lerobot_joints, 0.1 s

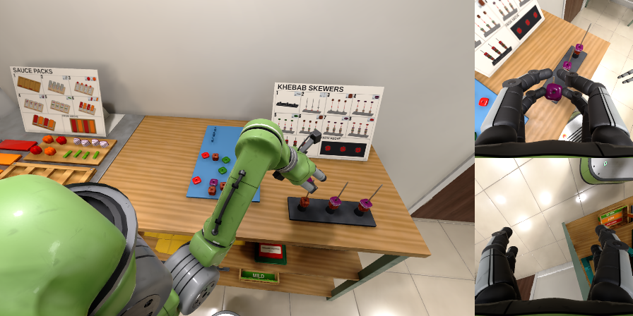R joints 40 -17 50 74 128 137 -2, 369 -438 759, 0 0 -100, 0 100 0, 126, tips 18 -74 147, 18 74 147, -18 74 147, -18 -74 147. L joints -13 -29 86 87 59 -125 121, 508 32 1072, 58 -40 -71, -57 -82 0, 5, tips 18 11 145, 18 -10 144, -18 -20 146, -18 21 146. Torso joints 651. Base. Head 29 46. Camera 103 37 1499, 61 33 -72, 48 -88 0
{"right_j1.pos": 39.9, "right_j2.pos": -16.9, "right_j3.pos": 50.2, "right_j4.pos": 74.1, "right_j5.pos": 128.3, "right_j6.pos": 137.0, "right_j7.pos": -1.6, "right_grip.pos": 100, "right_thumb_x.pos": 18.4, "right_thumb_y.pos": -73.8, "right_thumb_z.pos": 146.7, "right_index_x.pos": 18.4, "right_index_y.pos": 73.7, "right_index_z.pos": 146.7, "right_middle_x.pos": -18.4, "right_middle_y.pos": 73.7, "right_middle_z.pos": 146.7, "right_ring_x.pos": -18.4, "right_ring_y.pos": -73.7, "right_ring_z.pos": 146.7, "left_j1.pos": -13.0, "left_j2.pos": -29.4, "left_j3.pos": 85.6, "left_j4.pos": 87.4, "left_j5.pos": 59.0, "left_j6.pos": -124.9, "left_j7.pos": 120.9, "left_grip.pos": 4, "left_thumb_x.pos": 18.4, "left_thumb_y.pos": 11.3, "left_thumb_z.pos": 144.7, "left_index_x.pos": 18.4, "left_index_y.pos": -9.9, "left_index_z.pos": 143.7, "left_middle_x.pos": -18.4, "left_middle_y.pos": -20.1, "left_middle_z.pos": 146.1, "left_ring_x.pos": -18.4, "left_ring_y.pos": 21.1, "left_ring_z.pos": 146.5, "t1.pos": 650.7, "forward.pos": 0.0, "left.pos": 0.0, "turn_left.pos": 0.0, "pan.pos": 28.5, "tilt.pos": 45.9}

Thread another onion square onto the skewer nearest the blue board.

{"right_j1.pos": 39.8, "right_j2.pos": -16.8, "right_j3.pos": 50.1, "right_j4.pos": 74.0, "right_j5.pos": 128.3, "right_j6.pos": 136.9, "right_j7.pos": -1.6, "right_grip.pos": 100, "right_thumb_x.pos": 18.4, "right_thumb_y.pos": -73.8, "right_thumb_z.pos": 146.7, "right_index_x.pos": 18.4, "right_index_y.pos": 73.6, "right_index_z.pos": 146.7, "right_middle_x.pos": -18.4, "right_middle_y.pos": 73.6, "right_middle_z.pos": 146.7, "right_ring_x.pos": -18.4, "right_ring_y.pos": -73.6, "right_ring_z.pos": 146.7, "left_j1.pos": -13.7, "left_j2.pos": -25.1, "left_j3.pos": 84.5, "left_j4.pos": 83.0, "left_j5.pos": 58.3, "left_j6.pos": -123.4, "left_j7.pos": 119.6, "left_grip.pos": 4, "left_thumb_x.pos": 18.4, "left_thumb_y.pos": 11.7, "left_thumb_z.pos": 144.7, "left_index_x.pos": 18.4, "left_index_y.pos": -9.9, "left_index_z.pos": 143.5, "left_middle_x.pos": -18.4, "left_middle_y.pos": -10.8, "left_middle_z.pos": 143.5, "left_ring_x.pos": -18.4, "left_ring_y.pos": 11.5, "left_ring_z.pos": 143.5, "t1.pos": 650.7, "forward.pos": 0.0, "left.pos": 0.0, "turn_left.pos": 0.0, "pan.pos": 28.4, "tilt.pos": 45.9}
